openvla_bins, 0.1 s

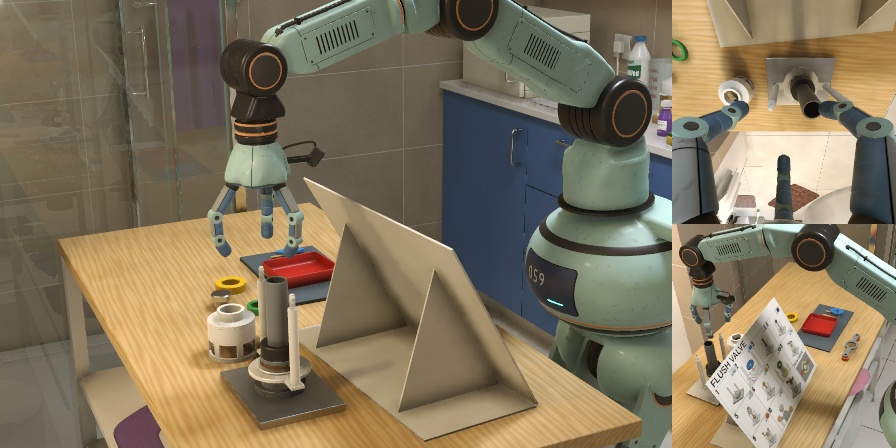R -108 25 1471, 2 95 31, -11 31 -95, 88, tips 0 -52 147, 45 26 146, -45 26 147. Base. Camera 695, -2 -95 -30

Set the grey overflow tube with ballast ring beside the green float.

132 134 122 128 128 128 158 128 128 128 128 128 128 128 128 128 128 128 128
